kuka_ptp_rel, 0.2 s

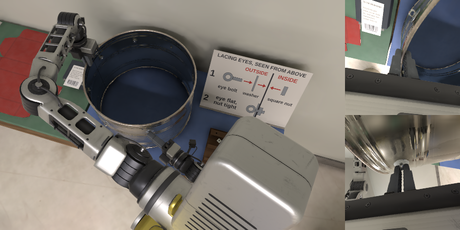R joints 30 -3 -89 94 1 -7 -61, 198 307 205, 1 100 0, 0 0 -100, 6. L joints 31 106 -48 70 -72 81 -7, 256 681 265, -1 0 -100, 43 -90 0, 8. Torso joints 476. Base. Camera -7 46 1117, 32 25 -91, 64 -77 1

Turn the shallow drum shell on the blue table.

R: PTP_REL {A1 -0.15, A2 -0.20, A3 0.00, A4 -0.01, A5 -0.12, A6 -0.19, A7 -0.02}
R: GRIP(0.0)
L: PTP_REL {A1 -0.16, A2 -0.44, A3 0.64, A4 -0.48, A5 -0.33, A6 0.44, A7 -0.24}
L: GRIP(0.0)
